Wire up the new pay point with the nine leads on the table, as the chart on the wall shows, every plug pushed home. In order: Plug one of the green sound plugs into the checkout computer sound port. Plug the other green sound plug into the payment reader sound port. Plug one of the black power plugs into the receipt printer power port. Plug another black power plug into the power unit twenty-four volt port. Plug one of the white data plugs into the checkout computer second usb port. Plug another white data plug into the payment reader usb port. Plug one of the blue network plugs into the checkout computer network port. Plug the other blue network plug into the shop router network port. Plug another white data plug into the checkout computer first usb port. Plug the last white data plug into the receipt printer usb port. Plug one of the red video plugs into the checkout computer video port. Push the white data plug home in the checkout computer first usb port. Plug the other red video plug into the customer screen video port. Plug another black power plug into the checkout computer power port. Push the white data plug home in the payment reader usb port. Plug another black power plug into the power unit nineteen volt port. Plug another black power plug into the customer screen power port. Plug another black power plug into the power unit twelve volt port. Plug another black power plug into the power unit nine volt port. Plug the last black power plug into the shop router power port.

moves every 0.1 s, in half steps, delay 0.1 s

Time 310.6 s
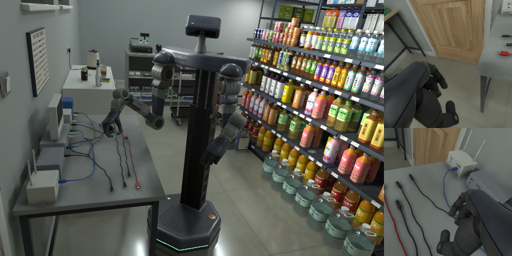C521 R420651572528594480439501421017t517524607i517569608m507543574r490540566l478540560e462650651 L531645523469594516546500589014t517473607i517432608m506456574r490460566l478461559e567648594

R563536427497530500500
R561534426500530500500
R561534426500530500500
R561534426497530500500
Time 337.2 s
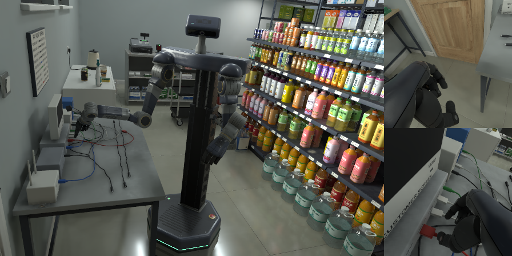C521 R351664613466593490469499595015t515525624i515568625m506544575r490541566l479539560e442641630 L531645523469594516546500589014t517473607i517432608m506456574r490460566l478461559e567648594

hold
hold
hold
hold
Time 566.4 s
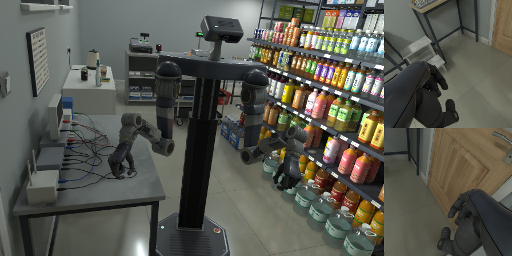C521 R454648482530594484453500412010t518529606i518565608m506543574r490540566l479539560e480650564 L603645485466594498496501600010t518471606i518435608m506456574r490460566l479461560e594649561

R532490493500464500500
R534490495500462500500
R532490496500462500500
R532488496500462497500
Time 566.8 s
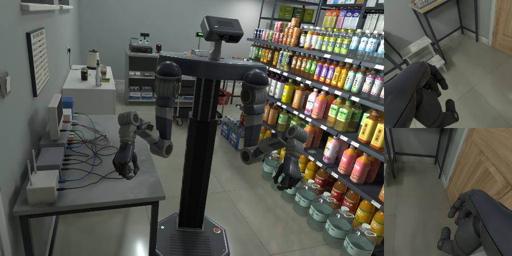C521 R461645480533594493480500402010t518529606i518565608m506543574r490540566l479539560e479649558 L603645485466594498496500600010t518471606i518435608m506456574r490460566l479461560e594649561

R534488495500462497500
R531490495500466500500
R518494498500480500500
hold
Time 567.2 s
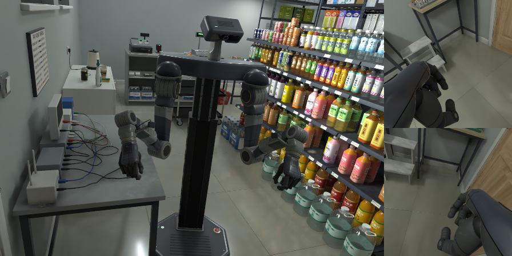C521 R468644479534594501503500400010t518529606i518565608m506543574r490540566l479539560e477648552 L603645485466594498496500600010t518471606i518435608m506456574r490460566l479461560e594649561

hold
R499500502500500500500
hold
hold
hold
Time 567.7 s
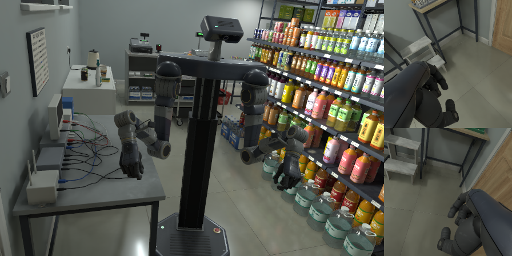C521 R468644479535594501504500400010t518529606i518565608m506543574r490540566l479539560e477648552 L603645485466594498496500600010t518471606i518435608m506456574r490460566l479461560e594649561

hold
hold
hold
hold
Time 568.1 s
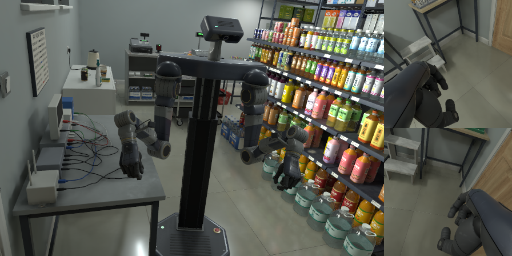C521 R468644479535594501504500400010t518529606i518565608m506543574r490540566l479539560e477648552 L603645485466594498496500600010t518471606i518435608m506456574r490460566l479461560e594649561

hold
hold
hold
hold
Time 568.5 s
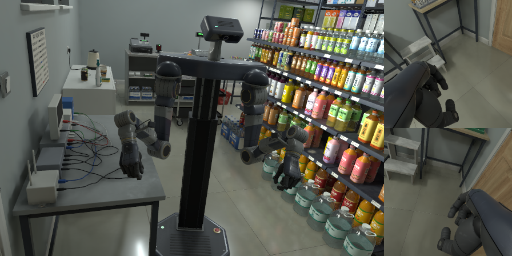C521 R468644479535594501504500400010t518529606i518565608m506543574r490540566l479539560e477648552 L603645485466594498496500600010t518471606i518435608m506456574r490460566l479461560e594649561

done
